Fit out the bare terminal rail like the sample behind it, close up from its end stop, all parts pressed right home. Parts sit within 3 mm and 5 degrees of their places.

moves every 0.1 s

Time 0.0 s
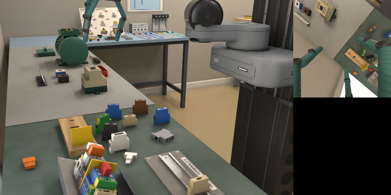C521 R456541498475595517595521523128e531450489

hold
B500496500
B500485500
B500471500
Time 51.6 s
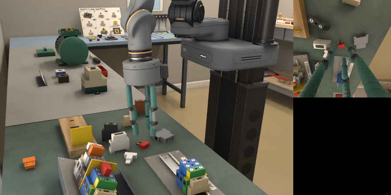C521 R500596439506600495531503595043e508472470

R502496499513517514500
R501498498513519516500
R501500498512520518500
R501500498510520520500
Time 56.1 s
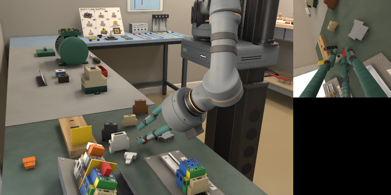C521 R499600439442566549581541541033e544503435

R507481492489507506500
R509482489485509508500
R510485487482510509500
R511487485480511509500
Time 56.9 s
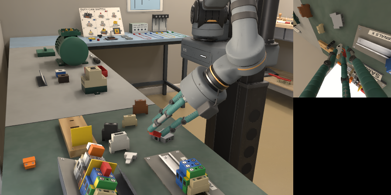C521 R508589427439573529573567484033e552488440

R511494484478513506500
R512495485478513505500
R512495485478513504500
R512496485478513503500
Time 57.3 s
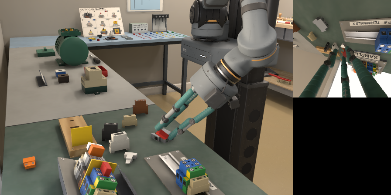C521 R513587420437576516561561450033e556484443

R511496484478514502500
R511497484478514502500
R511497484478514501500
R512497485478514500500
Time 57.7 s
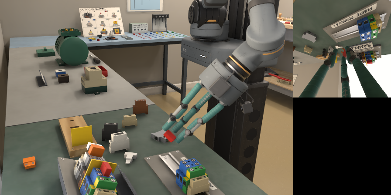C521 R518585413437578504546541422033e559481445

R512498485478514499500
R511499485478514499500
R511500485478514498500
R512501484478514497500
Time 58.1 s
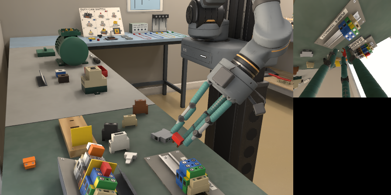C521 R523585407438578493531516406033e561480447

R512502485479514496500
R511503485479513496500
R510504485480513495500
R509505487483511495500
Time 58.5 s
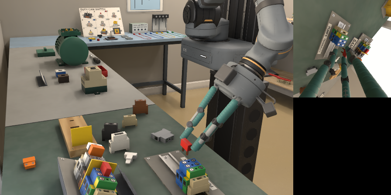C521 R528587400440578480509481402033e562481449

R508504490486509496500e505504498
R506503493490506497500
R504502496494504498500
hold
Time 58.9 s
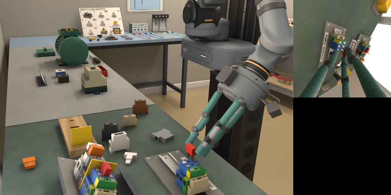C521 R530588398441577475500469405033e563482448

R499500500499500500500
hold
hold
hold
R500500500500501500500
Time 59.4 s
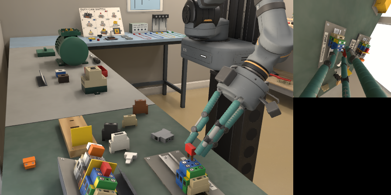C521 R530588398441577474500468405033e563482449

hold
hold
R501501499
R501502498500500501500
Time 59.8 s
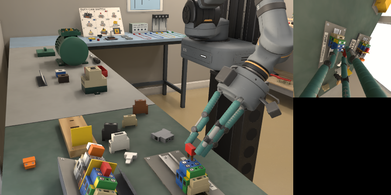C521 R530588398441577475499468405033e563482448

R501504498
R501505499499500501500
R500506500499500501500
R500507500
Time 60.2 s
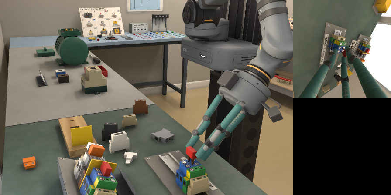C521 R530590397440576474500468405033e564485447

R501505499
R500504500
R500502500
hold
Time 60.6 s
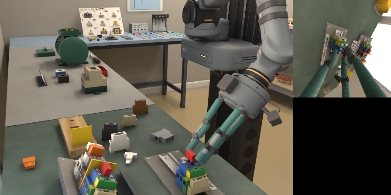C521 R530592397440576474500468405033e565486446

hold
R500501500
R500503500
R500507500
R500510500501500499500
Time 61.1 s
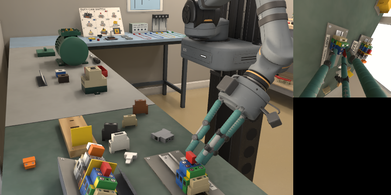C521 R530593397440576474500468405033e565487446

R500511500
R500510500501500498500
R500513500
R500514500
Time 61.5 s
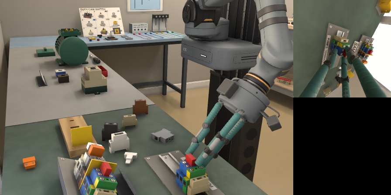C521 R530595397439575474500467405033e565489445

hold
R500514500502499496500
hold
hold
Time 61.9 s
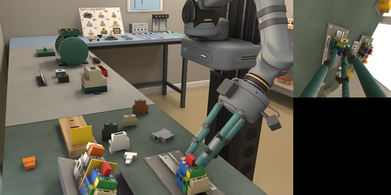C521 R530595397439575474500466406033e565489445

R500513500
R500510500503499497500
R500507500502499498500
R500503500502499499500
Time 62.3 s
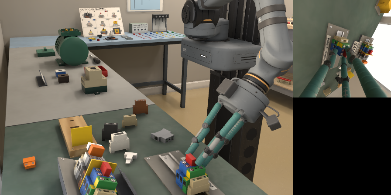C521 R530595397440575474500467406033e565489445

R500501500
R500500500501500500510
hold
R500499500
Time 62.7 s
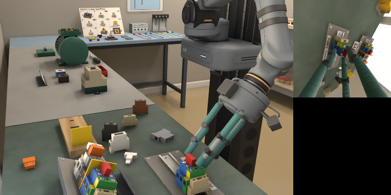C521 R530595397440575474500468405043e565488446

hold
hold
hold
hold
R501497501
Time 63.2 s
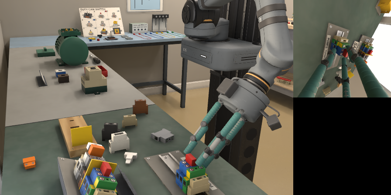C521 R530594397440576474500468405043e565488446

R502493501
R504487502
R505480502
R506471502
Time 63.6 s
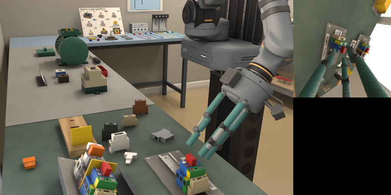C521 R532587398440576474500468405043e565484448

R505464502
R503459502
R502455501
R500453500
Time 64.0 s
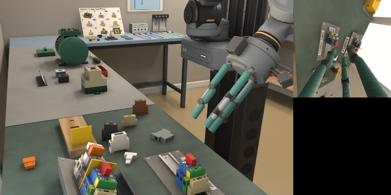C521 R534569398440576474500468405043e564472456

R500451500
R500450500500500500500
R500451499
R499457500
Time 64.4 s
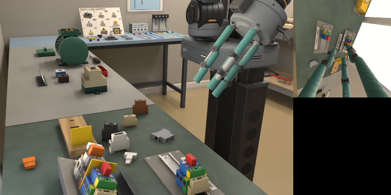C521 R534547398441576474500468405043e561463466

R500464500
R500474499
R500484499
R499494500
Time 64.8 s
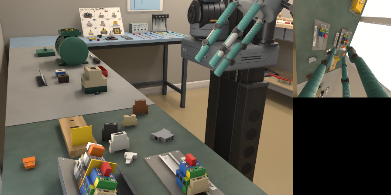C521 R534538398441576474500468405043e561459470

R499498500500500501500
R500500500
hold
hold
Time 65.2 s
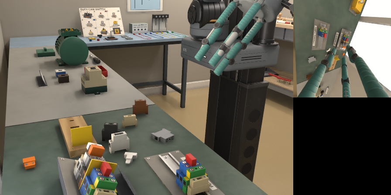C521 R534538398440576474501468405043e561459470

hold
R500501500
R500505500e502504500
R500511500e502510500
R500517500e501516500
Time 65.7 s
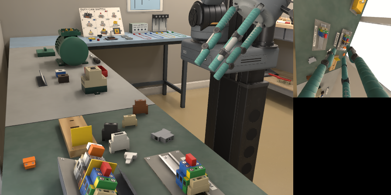C521 R534540398440576474500468405043e561461470

R499522499e500520499
R499526500e501522498
R500524500e500521499
R501520500e500520500
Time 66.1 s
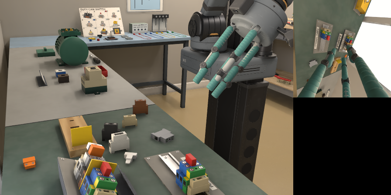C521 R533550398440576474501468405043e562470469

R500519500e500520500
R500521500e500520500
R500520500e500520500
R500520500e500520500
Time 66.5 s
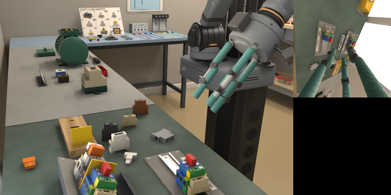C521 R534560398440576474500468405043e562479469

R500519500e500520501
R500520500e500521501
R500520500e500521501
R500522500e500521500
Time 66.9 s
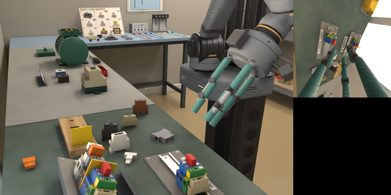C521 R533568398440576474500468405043e562488469

R500521500e500521500
R500520500e500521500
R500521500e500521500
R500521500e500521500
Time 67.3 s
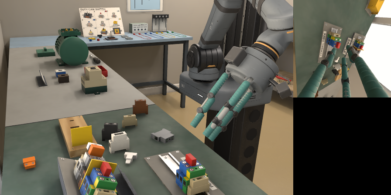C521 R534578398440576474500468405043e562497469

R500519500e500521501
R500516500e499520502
R500512500e499516502
R500506500e500508501
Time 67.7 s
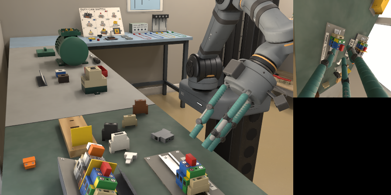C521 R533584398440576474500468405043e561505470

hold
hold
hold
hold
R497500501499501499500
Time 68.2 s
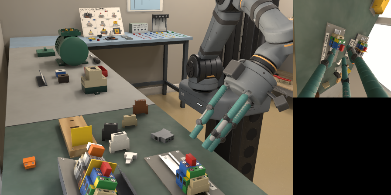C521 R534584398440576474500468405043e562506470

R494499503497502497534
R488497506493504494500
R482496509491505491500
R476496511488507488500
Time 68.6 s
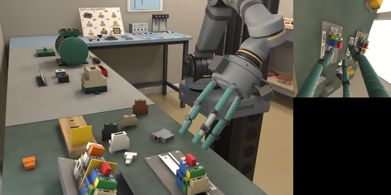C521 R528583401446578469491458410061e556503476

R472495512486510486500
R470495514485511484500
R468495515485511482500
R467497515486511481500
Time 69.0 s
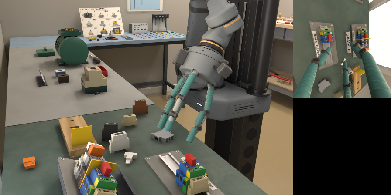C521 R514581407460582459465444425077e543498490

R468498515487511481500
R468498515488511481500
R468498515489511481500
R467498514489511480500
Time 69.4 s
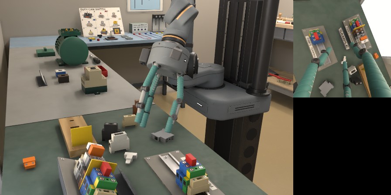C521 R501580413475583449438446443077e531497504

R468499514490511479500
R468499514491511479500
R468499514492511479500
R468499514493511478500
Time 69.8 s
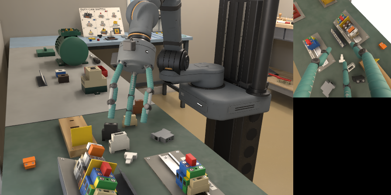C521 R486580420491581442415463462077e518498512

R469500514493510477500
R469501513494510477500
R469501513495510477500
R469501513496510476500
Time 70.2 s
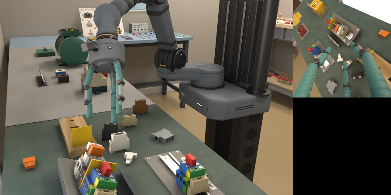C521 R474580425506577436404488477077e505503516

R468502514497509476500
R468503514498509477500
R470504513499508479500
R475503511499507482500
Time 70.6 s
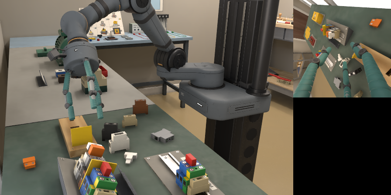C521 R459581431524569432403524491077e489510515

R480503509499506485500
R487502506500504489500
R492501503500502493500
R497501500
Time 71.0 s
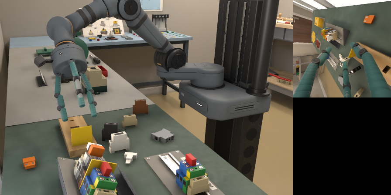C521 R454581434531565430408538495077e480516515

hold
hold
hold
hold
R500502499
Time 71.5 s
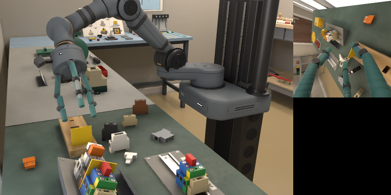C521 R454582433530565430408538495077e480517515

R501505499
R502510497500501500500
R502513496
R502515495
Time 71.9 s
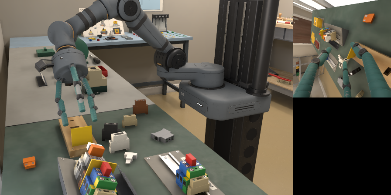C521 R455585432530565430408538496077e480517514

R502516494
R502513495500500501500
R502509497
R501506499
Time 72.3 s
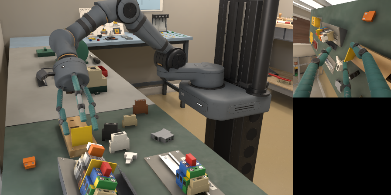C521 R456591430529565430407537496077e479519513

R500503499
R500501499
hold
R500500500500501500477
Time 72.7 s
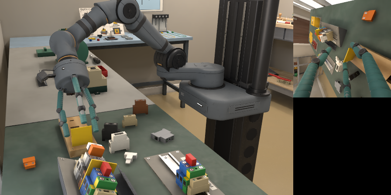C521 R456592430529565430407537496077e479519512

hold
R500500500500500500500
hold
hold
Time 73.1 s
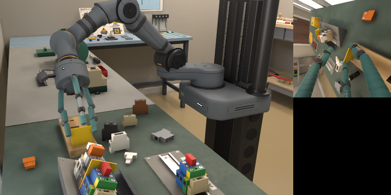C521 R456592430529565429407537496067e479519512

hold
hold
hold
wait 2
R500499500
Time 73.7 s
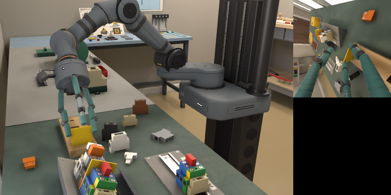C521 R456592430529565429407537496067e479519512

R500497500
R500494500
R501492500
R502488499
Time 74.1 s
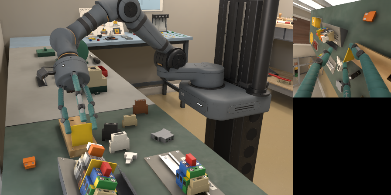C521 R456589430529565429407537497067e480518513

R504484498
R511484495
R519485491
R528488487
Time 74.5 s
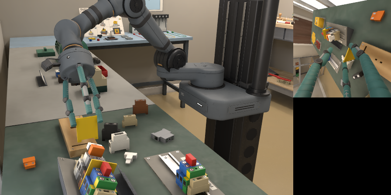C521 R462582427529565429407537497067e484514513

R534492484
R540496481
R543499479
R545501479e522492494
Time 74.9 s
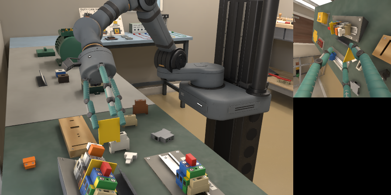C521 R479581419529565429407537497067e494508510

R545502479
R544502480500499499500
R545503479
R545504479
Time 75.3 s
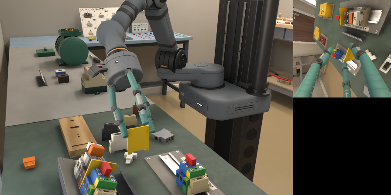C521 R498582410530565430408538496067e503506506

R545505479
R543506480
R541508481
R535507484
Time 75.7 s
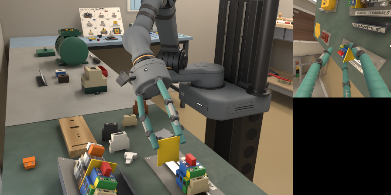C521 R517585401530565430408538496067e511505500

R528505487
R519504491
R512503495
R505501498
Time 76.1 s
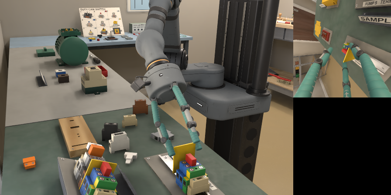C521 R524587398530565430408538496067e515505497

hold
R500500500
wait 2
R500502499
R501505497500501501500
